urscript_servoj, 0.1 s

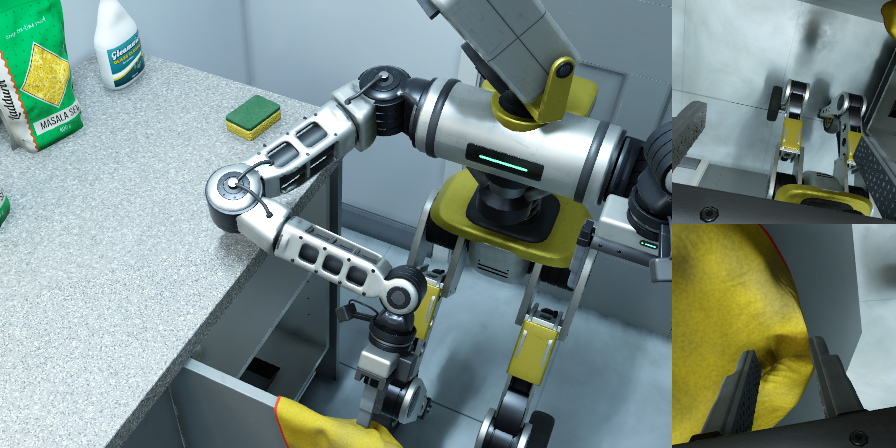R joints 79 29 -101 119 -134 83 6, 421 -65 795, 47 0 -88, -88 0 -47, 37. L joints 138 50 -98 106 -52 109 -120, 337 214 1135, 0 0 -100, 0 -100 0, 110. Torso joints 332. Camera 1018 166 1832, -64 -31 -70, -45 89 1
servoj([1.3832, 0.5041, -1.7638, 2.0727, -2.3473, 1.4436, 0.1131]) # right
rq_move(169) # right
servoj([2.4058, 0.8757, -1.7025, 1.8417, -0.9016, 1.9087, -2.0934]) # left
rq_move(0) # left
set_torso([0.332])

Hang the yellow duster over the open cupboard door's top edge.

servoj([1.4015, 0.5095, -1.7478, 2.1265, -2.3245, 1.4853, 0.1364]) # right
rq_move(155) # right
